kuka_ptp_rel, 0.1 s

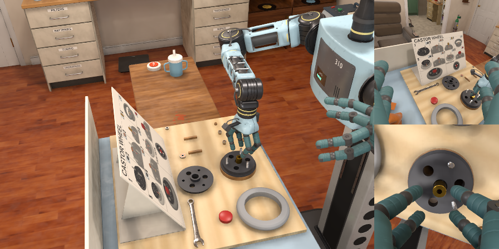R joints 76 24 -88 112 73 -87 154, 385 -2 99, 8 7 -99, 39 -92 -4, 32, tips 19 -24 131, 19 24 131, -19 24 131, -19 -23 131. L joints -4 48 72 134 -68 91 -90, 334 346 445, 78 -56 -28, -55 -83 11, 112, tips 19 66 131, 19 -66 131, -19 -66 131, -19 66 131. Torso joints 740. Base. Camera 721 883 942, -14 -78 -62, -98 21 -4

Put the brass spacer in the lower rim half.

R: PTP_REL {A1 -0.12, A2 -0.58, A3 0.26, A4 -1.00, A5 0.97, A6 -0.95, A7 1.14}
R: GRIP(32.4)
